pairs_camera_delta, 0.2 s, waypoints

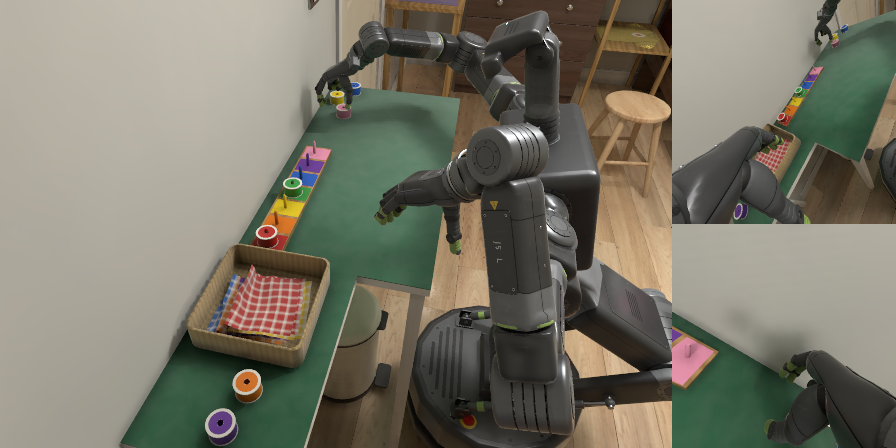R -2 -357 1430, 0 75 66, -94 -23 26, 62, tips 15 8 124, 24 85 125, 6 85 126, -10 40 66, -21 39 59. L 138 8 762, 1 74 67, 72 46 -52, 96, tips 15 12 123, 21 -106 124, 4 -106 125, -13 -107 122, -28 -104 102. Base. Camera 1598, -1 -75 -67

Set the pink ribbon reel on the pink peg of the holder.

R: position x=+13 y=-27 z=+33 rotation rx=+0.0 ry=+1.2 rz=+1.0 grip=-1 thumb thumb_x=+0 thumb_y=+0 thumb_z=+0 index index_x=+0 index_y=-1 index_z=+0 middle middle_x=+0 middle_y=-1 middle_z=+0 ring ring_x=+0 ring_y=+0 ring_z=+0 little little_x=+0 little_y=+0 little_z=+0 | L: position x=+0 y=+0 z=+0 rotation rx=+0.1 ry=+0.0 rz=+0.0 | base forward=+0 left=+0 turn_left=+0.0
